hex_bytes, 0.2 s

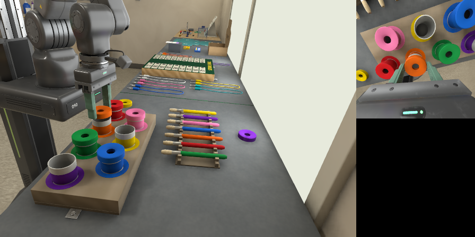R -198 272 558, 0 100 0, -29 0 -96, 58. Camera 382, 3 46 89, 100 -7 0

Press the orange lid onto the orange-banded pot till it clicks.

7FB8018288008008009B9
